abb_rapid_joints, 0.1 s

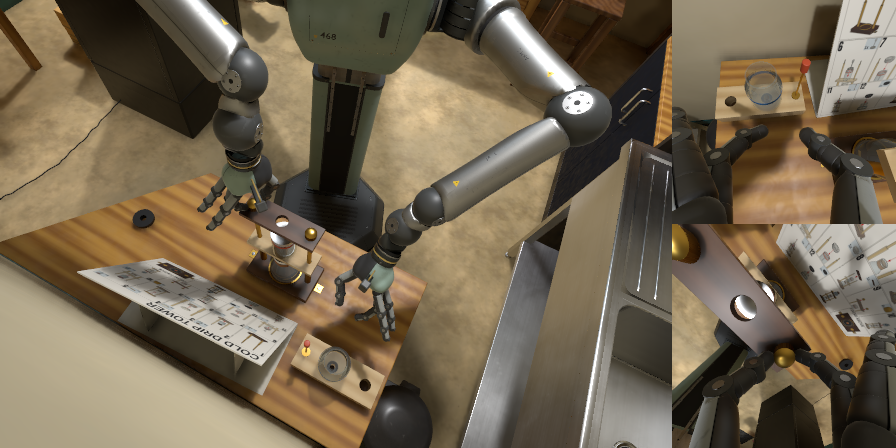R joints 129 27 -127 110 -62 26 -137, 507 -152 329, 1 0 -100, 58 -82 0, 21, tips 0 -20 145, 23 98 133, 0 19 147, -23 100 132. L joints 99 32 -129 101 -22 -22 -149, 655 91 175, 57 -31 -76, -49 -87 -1, 35, tips 0 27 144, 23 -102 129, 0 -26 147, -23 -102 129. Torso joints 793. Base. Camera 900 13 1039, -46 2 -89, -13 99 9
T_ROB_R: MoveAbsJ [129.4,26.9,-127.4,110.0,-61.8,26.2,-137.0], vmax, fine, tool0;
T_ROB_R: g_MoveTo 21.3;
T_ROB_R: Set_thumb [0.0,-20.0,144.6];
T_ROB_R: Set_index [23.0,97.7,133.4];
T_ROB_R: Set_middle [0.0,19.0,146.8];
T_ROB_R: Set_ring [-23.0,99.9,131.6];
T_ROB_L: MoveAbsJ [99.3,32.3,-128.9,101.2,-21.6,-22.1,-149.4], vmax, fine, tool0;
T_ROB_L: g_MoveTo 35.3;
T_ROB_L: Set_thumb [0.0,27.1,144.5];
T_ROB_L: Set_index [23.0,-102.5,129.3];
T_ROB_L: Set_middle [0.0,-25.9,146.5];
T_ROB_L: Set_ring [-23.0,-102.2,129.1];
Set_torso [793.0];
Set_base [0.0,0.0,0.0];

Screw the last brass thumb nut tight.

T_ROB_R: MoveAbsJ [127.1,27.9,-123.9,109.6,-65.4,25.1,-112.9], vmax, fine, tool0;
T_ROB_R: g_MoveTo 3.1;
T_ROB_R: Set_thumb [0.0,13.0,126.6];
T_ROB_R: Set_index [23.0,94.7,135.4];
T_ROB_R: Set_middle [0.0,-30.0,112.8];
T_ROB_R: Set_ring [-23.0,94.9,135.6];
T_ROB_L: MoveAbsJ [99.3,32.4,-128.9,101.3,-21.6,-22.2,-149.4], vmax, fine, tool0;
T_ROB_L: g_MoveTo 35.6;
T_ROB_L: Set_thumb [0.0,27.9,144.3];
T_ROB_L: Set_index [23.0,-102.2,129.4];
T_ROB_L: Set_middle [0.0,-26.0,145.8];
T_ROB_L: Set_ring [-23.0,-101.9,129.9];
